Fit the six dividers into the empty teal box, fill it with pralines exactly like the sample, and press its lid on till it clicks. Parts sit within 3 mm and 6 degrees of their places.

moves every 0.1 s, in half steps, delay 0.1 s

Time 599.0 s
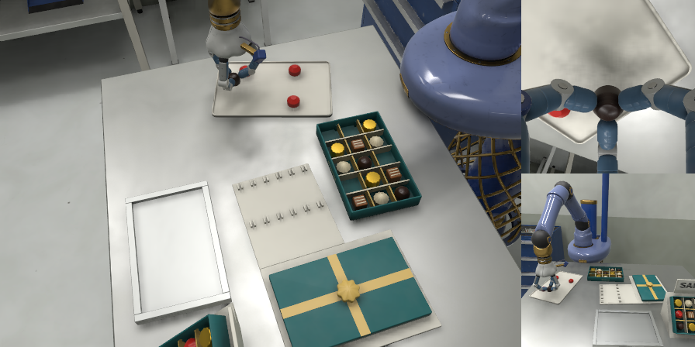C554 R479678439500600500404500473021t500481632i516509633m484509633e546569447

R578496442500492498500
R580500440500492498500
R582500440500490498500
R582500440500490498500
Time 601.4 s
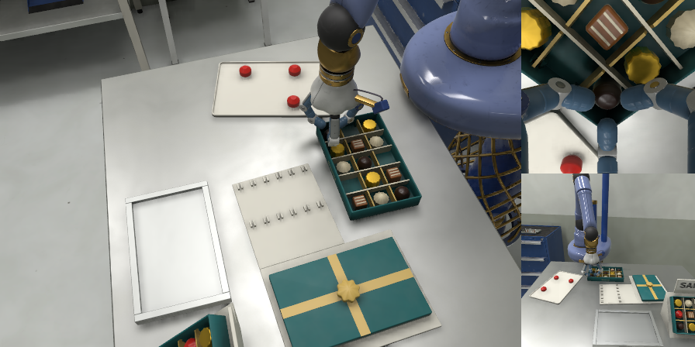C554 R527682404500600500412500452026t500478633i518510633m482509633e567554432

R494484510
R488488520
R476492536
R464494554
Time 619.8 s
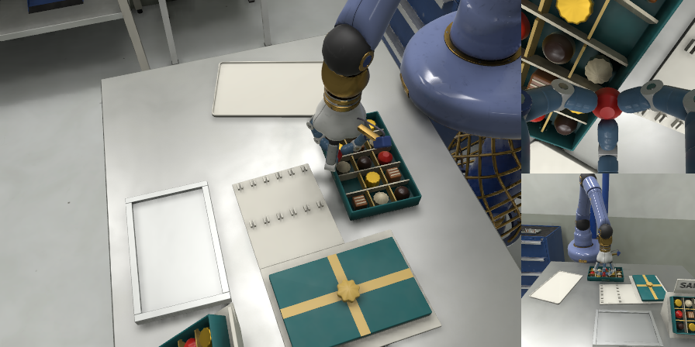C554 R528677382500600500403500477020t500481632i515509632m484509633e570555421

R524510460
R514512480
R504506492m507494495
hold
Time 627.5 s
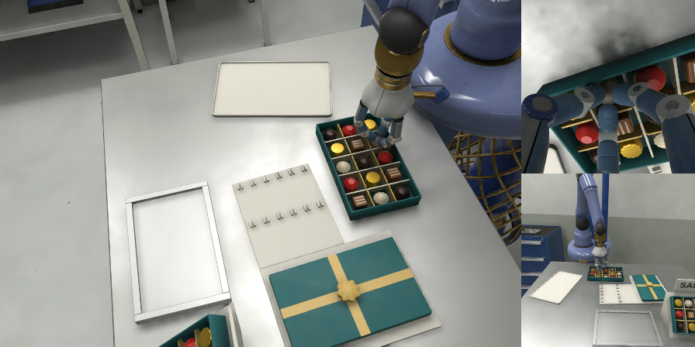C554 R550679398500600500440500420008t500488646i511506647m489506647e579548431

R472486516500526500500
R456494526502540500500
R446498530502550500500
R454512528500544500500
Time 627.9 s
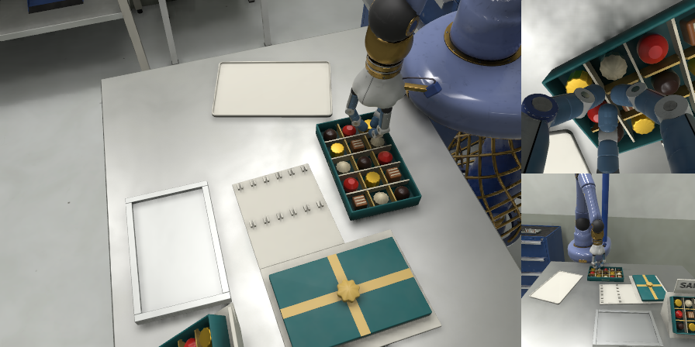C554 R544676401500600500427500432008t500488646i510506647m489506647e580547434

R466522520500532500500
R484522510500518502500
R496516502500506502500
R504508502
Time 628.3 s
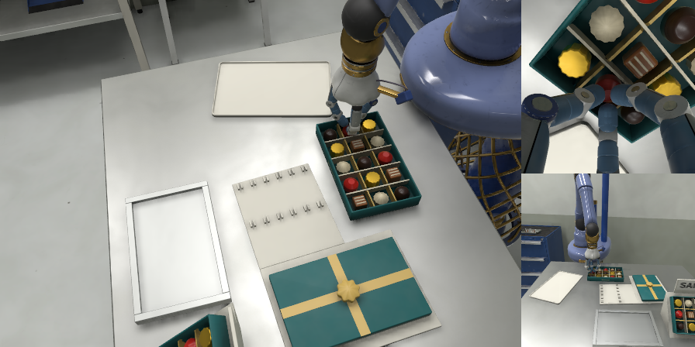C554 R537679406500600500412500452008t500488646i510506647m489506647e575549433

hold
R504504502
R504500502
R502488502i501500500m501499500
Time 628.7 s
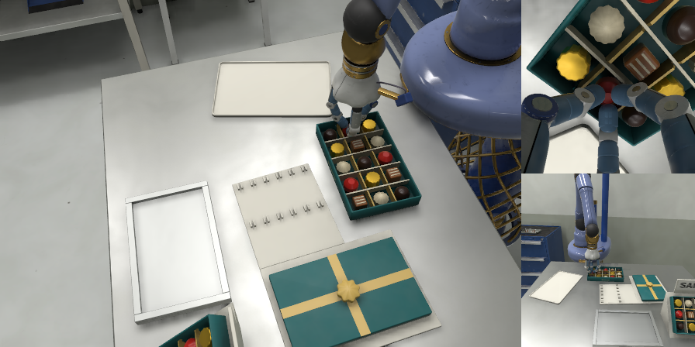C554 R537680406500600500412500453008t500488646i510506647m489507647e574550432

R500476500
R502478500
Ri499500500
Ri499500500
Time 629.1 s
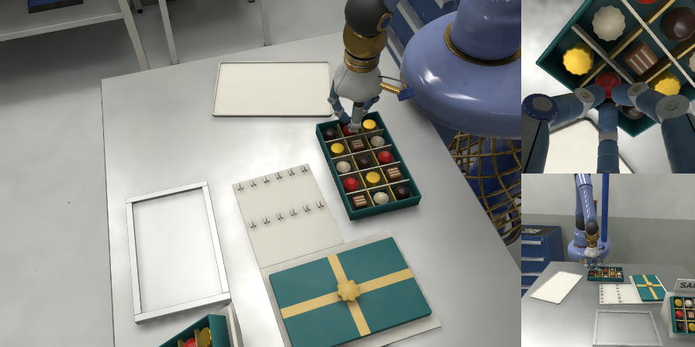C554 R537677406500600500412500452008t500488646i511506647m490506647e577548434

hold
Rt500497500i503501500m497502500
R500494500t500492500i508504500m492504500
R500488496t500487500i512507500m488507500
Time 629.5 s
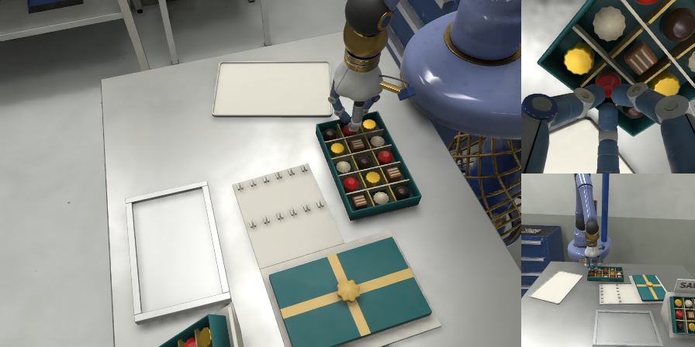C554 R537677406500600500412500452009t500487646i511506647m490506647e577548434

R498490480500504502500t500484500i515508500m485508500
R496494460498508506500t500485500i514508500m486508500
R496498436496512510500t500490500
R496500420496516512500
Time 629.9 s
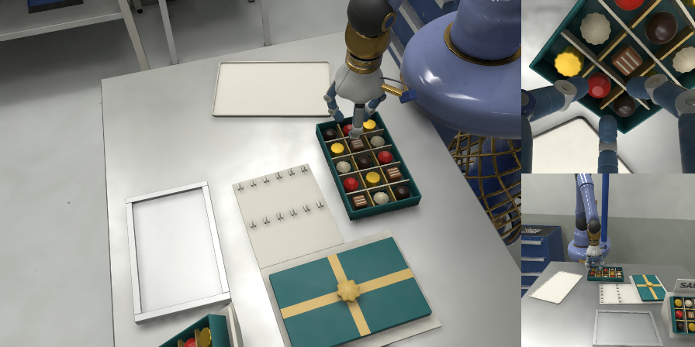C554 R537675402498600500411498455043t500470647i525514647m475514647e578548433

R494500412496518512500
R494498410494516512500
R494498412494516512500
R496500414494516512500
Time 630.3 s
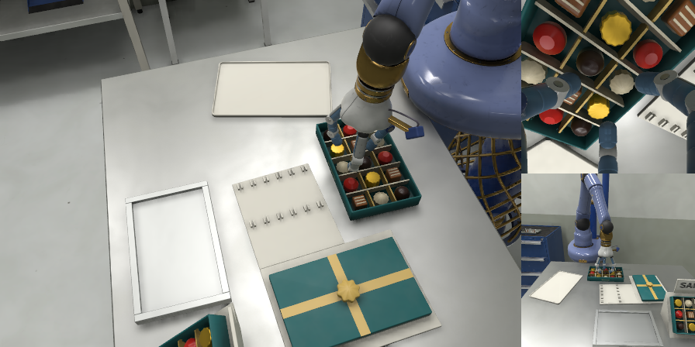C554 R536675383489599498406489466054t500465647i530517647m470517647e579550423

R496510430494514510500
R496516452496510508500
R498518476
R500516494
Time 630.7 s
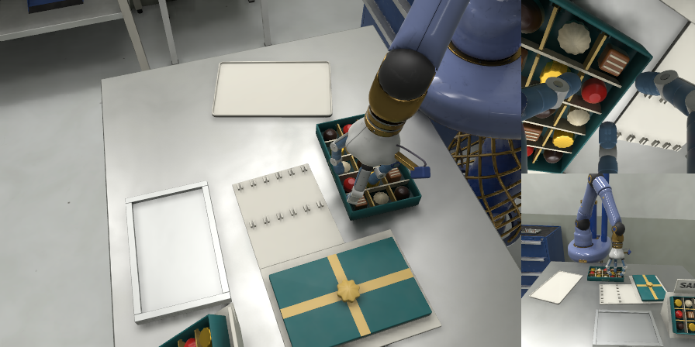C554 R535677368482598497404482477054t500465647i530517647m470517647e580554413

R500508504
R498502508
R498502506
R500500504
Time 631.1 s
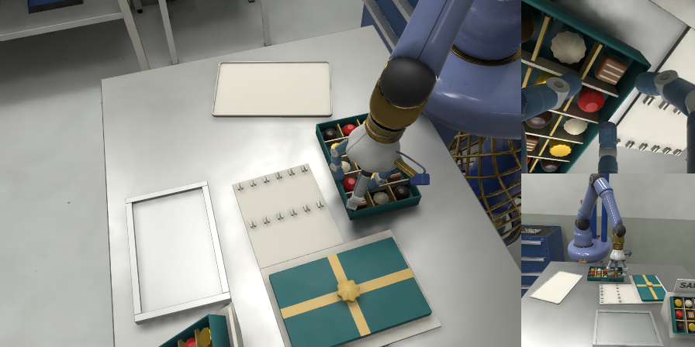C554 R535678368482598496404481477053t500466646i530517647m470517647e580555412

R500484504
R500470502t500498501
R500476502t500499500
hold
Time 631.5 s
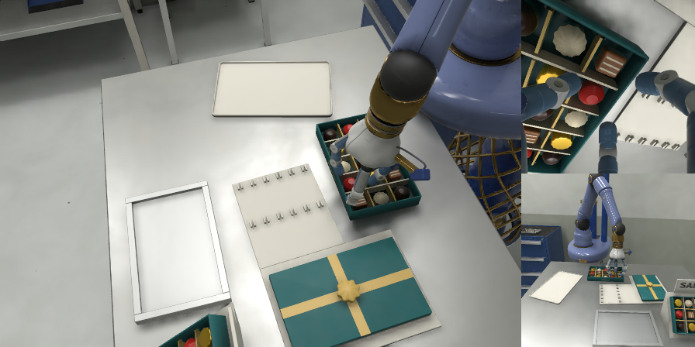C554 R534675368481598496405481477054t500465647i530517647m470517647e581553414

hold
Rt500501500
R500500500500500496500
R498496500504500480500
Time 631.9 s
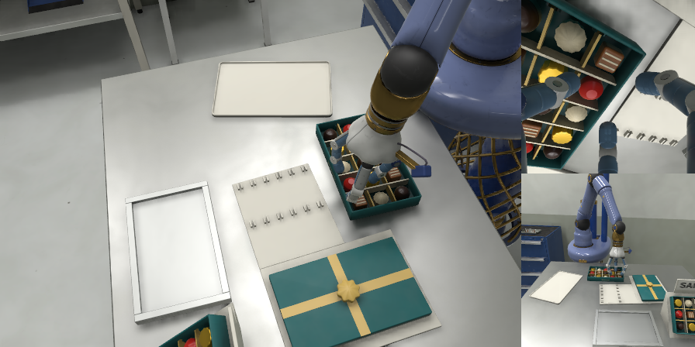C554 R534674368481598496405481477054t500465646i530517647m470517647e581553414

R494490500508500464500
R496492498506500472500
hold
hold
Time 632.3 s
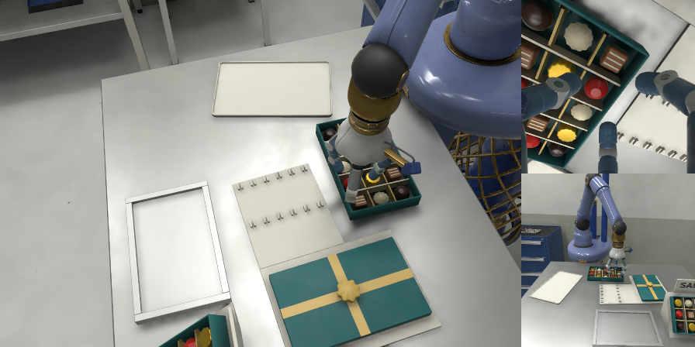C554 R534673368499600500403499477054t500465647i530517647m470517647e574556416

hold
R494508522498500510500
R492516542496500520500
R494518548494500524500
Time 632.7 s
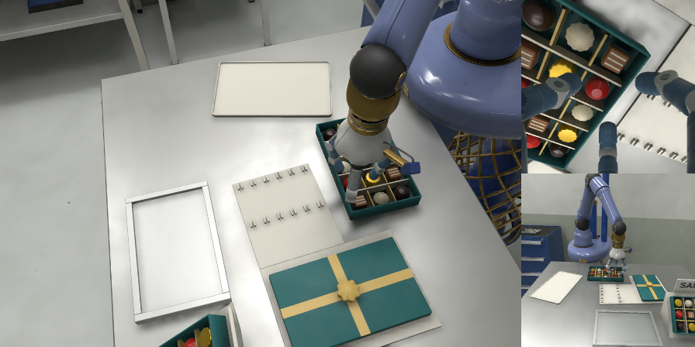C554 R534674370497600500403497477054t500465647i530517647m470517647e574555416

R494518542494500524500
R496518524
R500514508
R500508500500500502500
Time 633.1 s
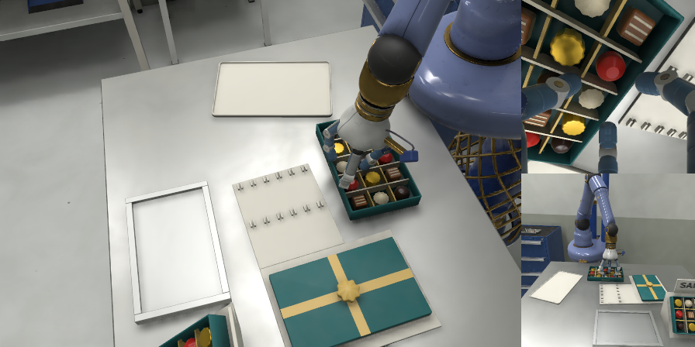C554 R532678378482598496404482477054t500465647i530517647m470517647e579552418

R500504498t500499500
R500504498
R500502498
R500486498t500498501
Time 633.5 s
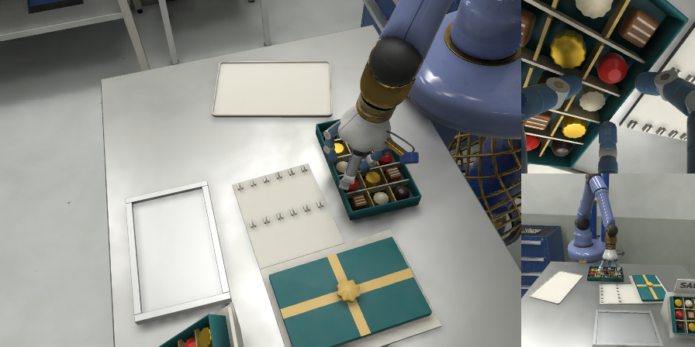C554 R532678378482598496405481477053t500466646i530517647m470517647e579553417

R500472500
R500476500
Rt500501500
Rt500501500
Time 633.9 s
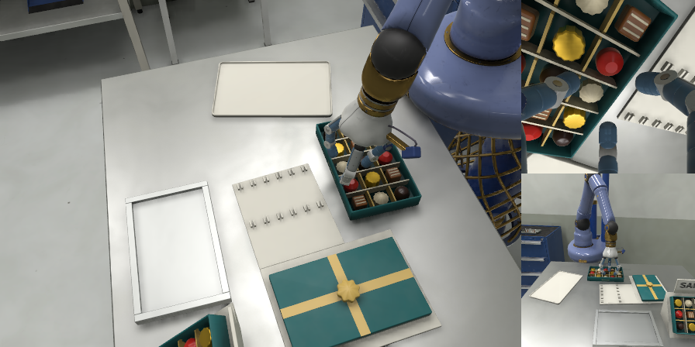C554 R533675378481598496405481477055t500464647i530517647m470517647e581551419

hold
hold
R498496500504500486500
R496490500508500468500
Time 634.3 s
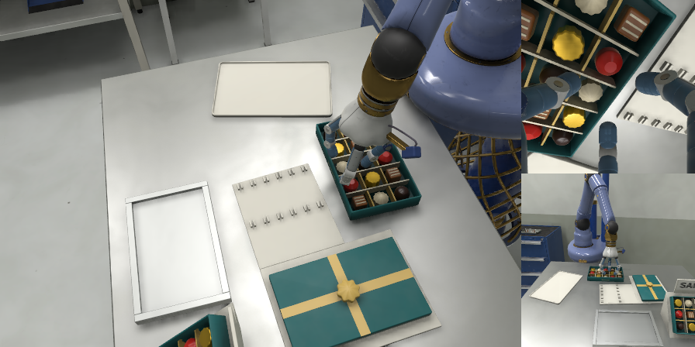C554 R532675378481598496405481477054t500465647i530517647m470517647e581551419

R494490500506500466500
hold
hold
hold
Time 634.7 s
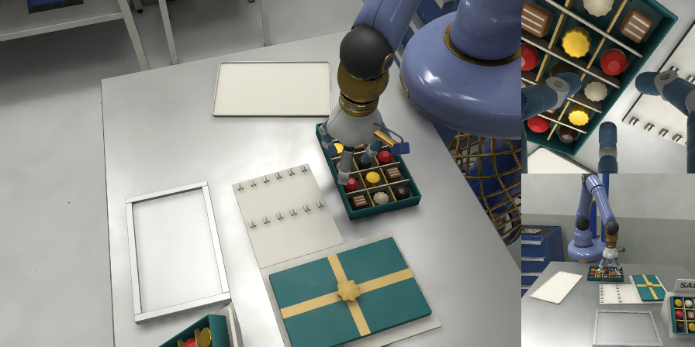C554 R532673378500600500403500477054t500465647i530517647m470517647e574554420

hold
hold
R500492488
R498484474
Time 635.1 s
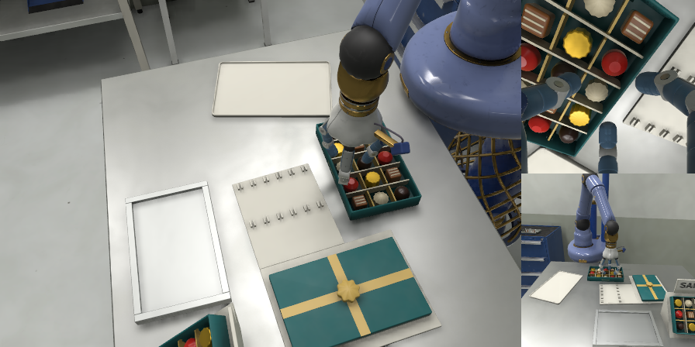C554 R532673378500600500403500477054t500465647i530517647m470517647e573554420

R496486450
R494492428502502498500
R490496410
R489498398
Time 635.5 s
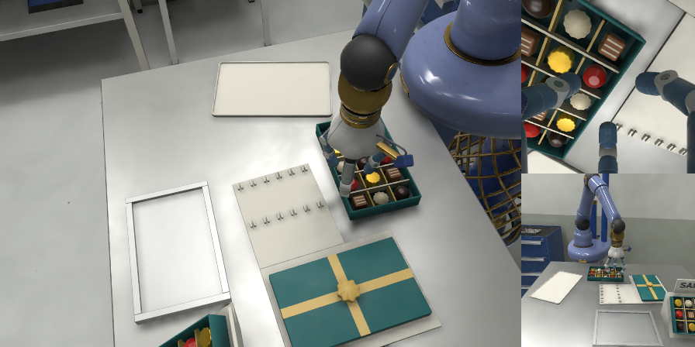C554 R531670367500600500403500477054t500465647i530517647m470517647e573556416

R491500394498500502500
R491500394
R491500394
R491500394498502500500
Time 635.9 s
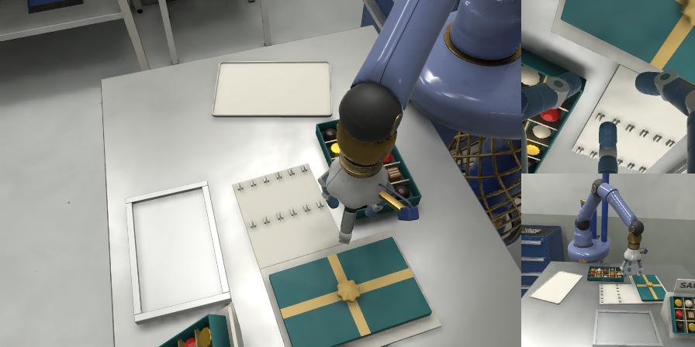C554 R529670345500600501403501477054t500465647i530517647m470517647e569567403

R492500406
R492500424
R492500446
R496500466
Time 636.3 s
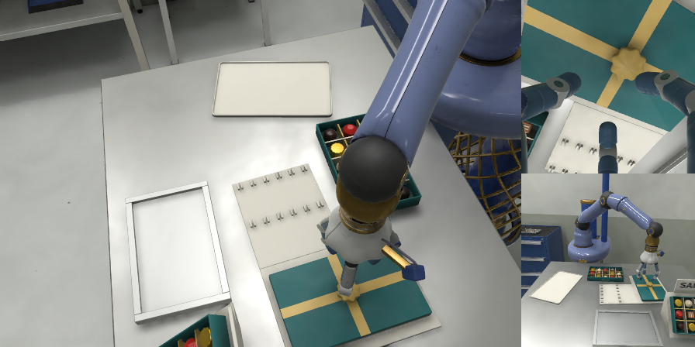C554 R527670325501600501402501478054t500465647i530517647m470517647e567581391

R498500484
hold
hold
hold
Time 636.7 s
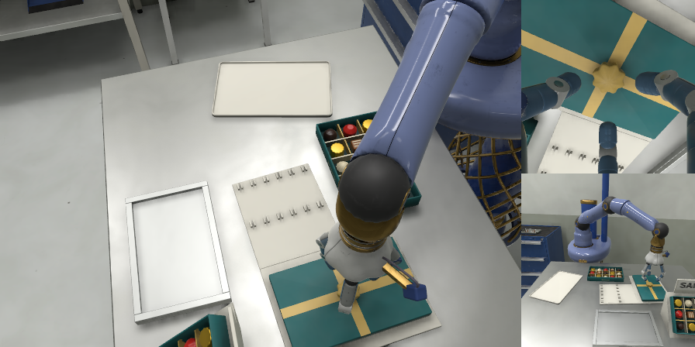C554 R527670320500600500402501478054t500465647i530517647m470517647e566586388

R504516524500500504500
R508530552498500506500
R514522582496500508500
R517506602498500512500e522414562
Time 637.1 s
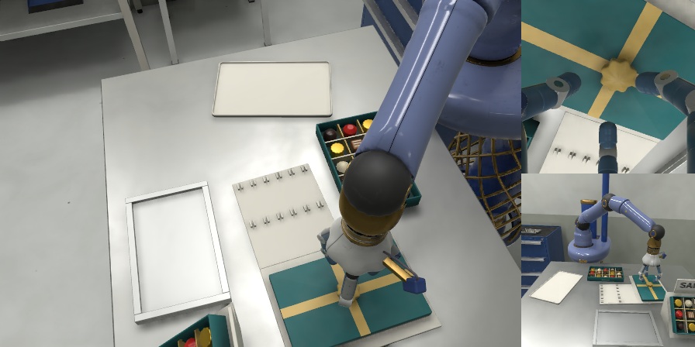C554 R528674325498600500402498478054t500465647i530517647m470517647e567581391

R521498610498498512500
R521500610498498512500
R519500610500498512500
R519502608500500510500
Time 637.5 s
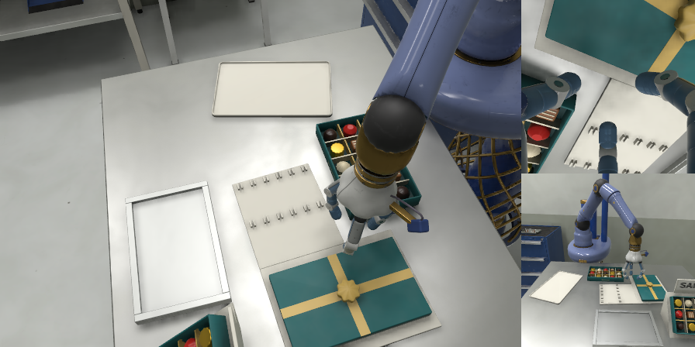C554 R531675348489599496403488478054t500465647i530517647m470517647e574563405

R516508588500500508500
R510516560500500506500
R506520528
R502518510
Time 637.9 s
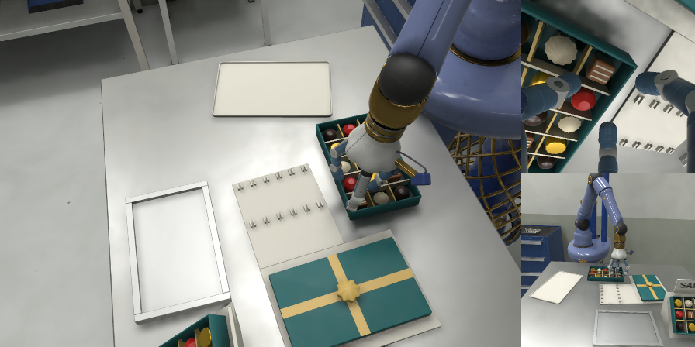C554 R534676366482598495404481477054t500465647i530517647m470517647e579554413

R500510504502500500500
R498504504
hold
R498500502
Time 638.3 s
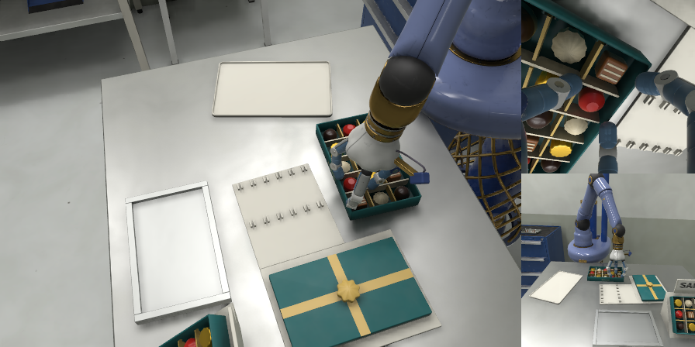C554 R535678368482598495404481477053t500466646i530517647m470517647e579555413

R500486502t500498501
R500472502
R500476500
Rt500501500
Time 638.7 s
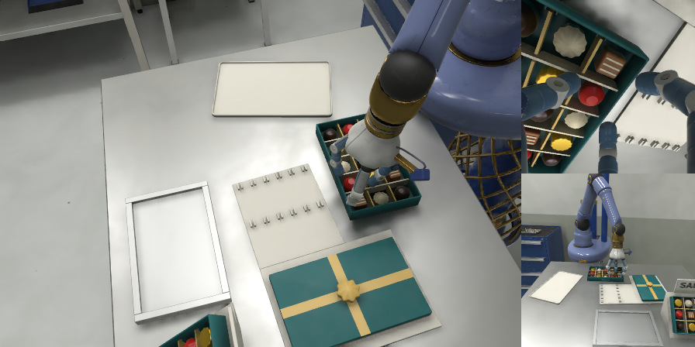C554 R534675368482598496404481477054t500464647i530517647m470517647e580554415

hold
hold
R498494500506500480500
R496490500510500462500
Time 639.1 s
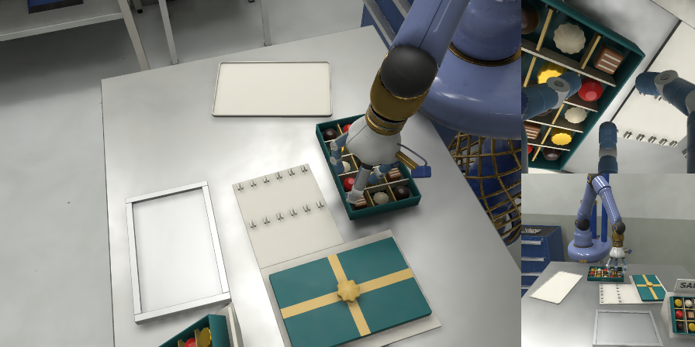C554 R534674368482598496404481477054t500465647i530517647m470517647e581553415

R494492500506500470500
hold
hold
hold
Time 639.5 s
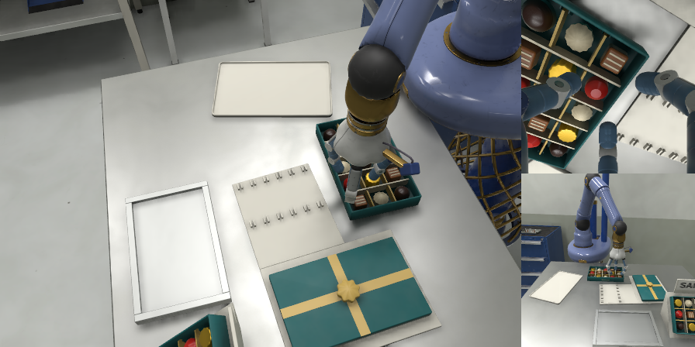C554 R534673368500600500403500477054t500465647i530517647m470517647e573556416

R498492490
R498486476
R494486458
R490492440
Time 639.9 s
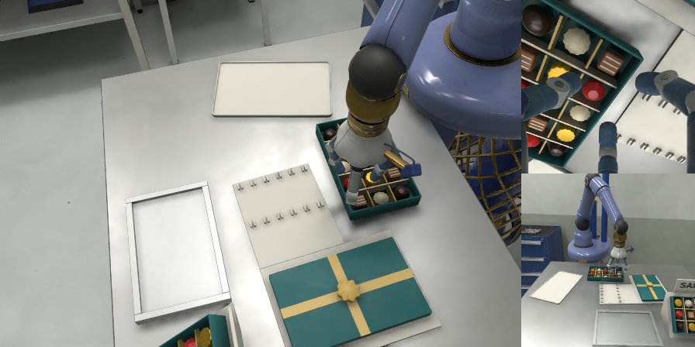C554 R534671366500600500403500477054t500465647i530517647m470517647e573557415

R486496424
R486498414498502500500
R486500412
R486500412
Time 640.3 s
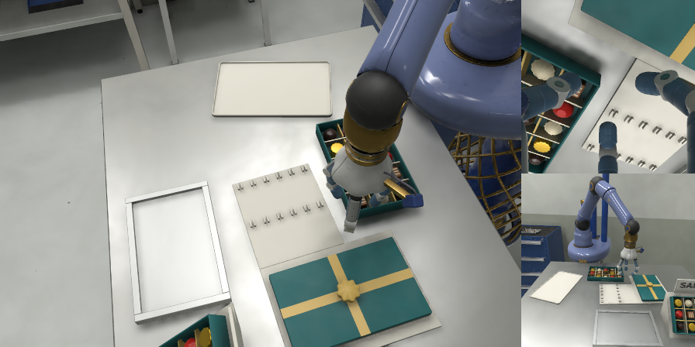C554 R532670350500600501403500477054t500465647i530517647m470517647e570563407

R486500412
R486498414
R488500424
R488500436498502500500
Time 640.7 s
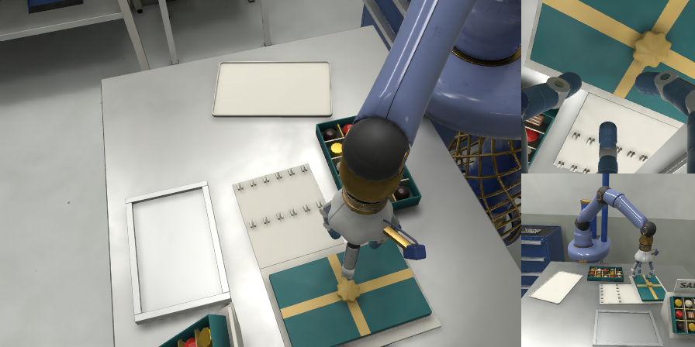C554 R529670331500600501403501478054t500465647i530517647m470517647e567575395

R492500456
R496500472
R498500488
hold
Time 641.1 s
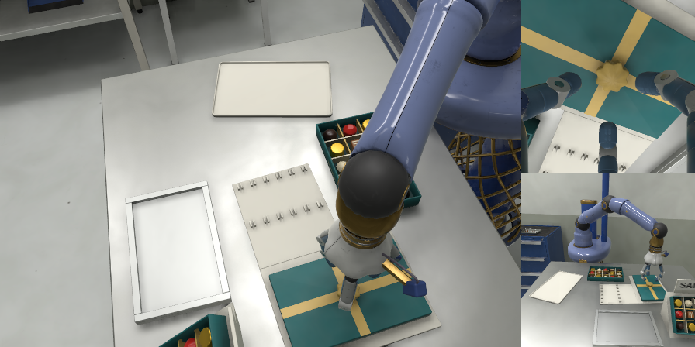C554 R527670321501600500402501478054t500465647i530517647m470517647e566585389

hold
R500498500
R500502500
R500514498
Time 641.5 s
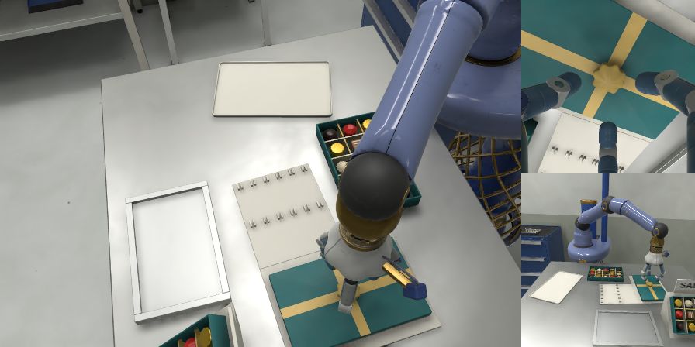C554 R527670320500600500402500478054t500465647i530517647m470517647e566586389

R500528498
R500538498
R500540500
R500532500
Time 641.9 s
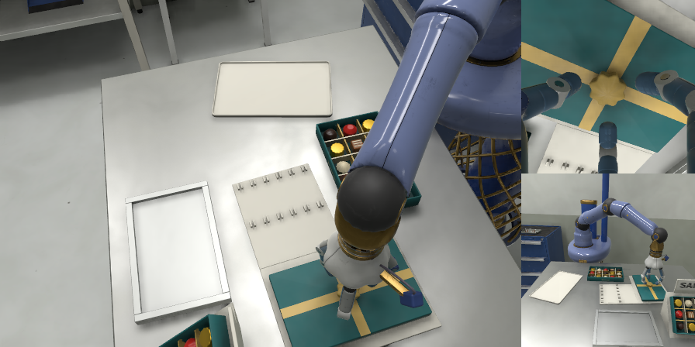C554 R527677320500600500402500478054t500465647i530517647m470517647e565588387

R500520500
R500508500
hold
hold
Rt500506499i496498500m504498500
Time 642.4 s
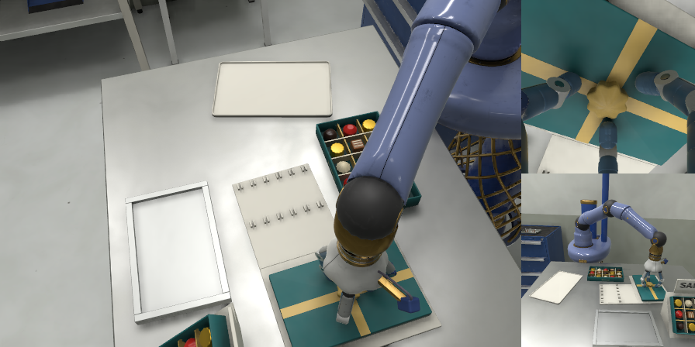C554 R527681320500600500402500478054t500465647i530517647m470517646e565590387

hold
Rt500506500i496498500
Rt500504500i496498500m504498500
Rt500504500i496497500m504498500
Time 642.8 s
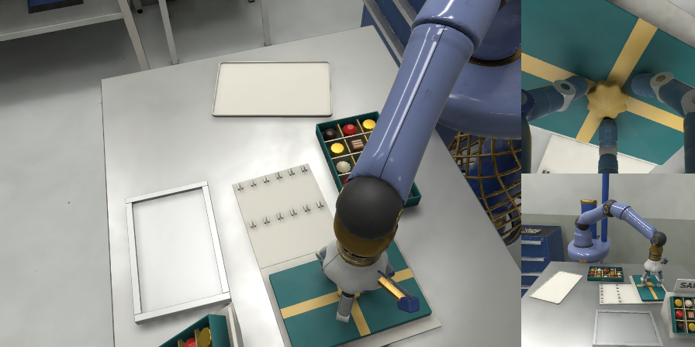C554 R527681320500600500402500478045t500472647i527516647m473516646e565590387

Rt500505500i496497500m504498500
Rt500505500i496497500m504497500
Rt500499500i495498500m504497500
Rt500499500i495498500m504497500
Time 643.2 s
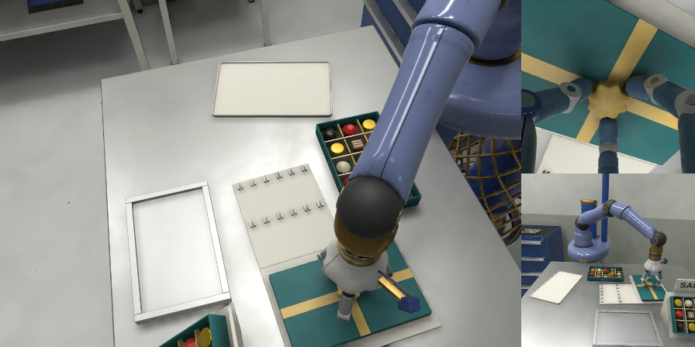C554 R527681320500600500402500478035t500476647i522513647m477514647e565590387

Ri495498500m504498500
Ri499500500m505498500
Rt500506498i492496497m507496497
Rt500516493i480489489m520489489
Rt500525487i469483479m530483480
R500496502t500525486i468482477m531483478
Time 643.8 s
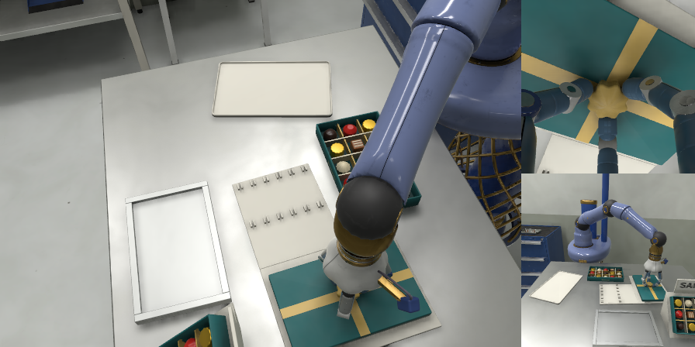C554 R527681320500600500402500478030t500477646i520511647m480511646e565590387

R500490502t500524487i469483478m531483479
R500478500
R500464500
R502460506502494500500
